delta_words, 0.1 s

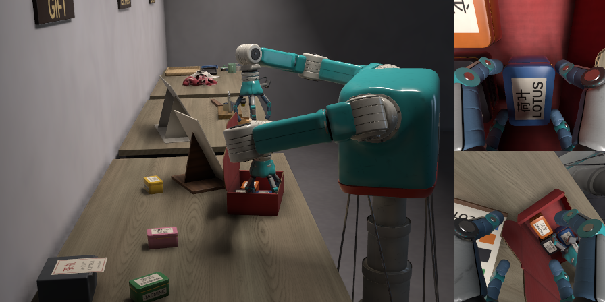R 77 416 2005, 5 100 -9, 2 -9 -100, 81, tips 0 -48 123, 47 0 123, 0 47 123, -47 0 123. L 96 629 1788, 1 100 2, 82 -2 57, 82, tips 0 48 123, 48 0 123, 0 -48 123, -48 0 123. Base. Camera 665, -1 26 97, 100 3 0

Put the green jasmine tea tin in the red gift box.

R right 0 open 1t500500500i500500500m500500500r500500500 L up 2t500500500i499500500m500500500r500500500
